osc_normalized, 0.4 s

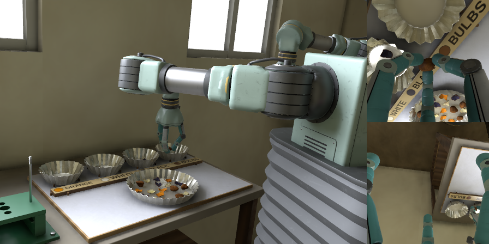R 448 -64 258, 0 0 -100, 0 100 0, 142, tips 0 -82 147, 71 41 147, -71 41 147. L 567 278 78, 7 -8 -99, -7 -100 7, 18, tips 0 16 146, 14 -8 146, -16 -9 146. Base. Camera -560 646 468, 91 -33 -24, -32 -94 9

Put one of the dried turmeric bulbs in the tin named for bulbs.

[0.000, 0.000, 0.000, 0.000, 0.000, 0.000, -1.00, 0.000, 0.000, 0.000, 0.000, 0.000, 0.000, 0.000, 0.000, 0.000, 0.409, -0.235, -0.141, -0.067, -0.034, 0.187, 0.96, 0.000, 0.000, 0.000, 0.000, 0.000, 0.000, 0.000, 0.000, 0.000, 0.000, 0.000, 0.000]
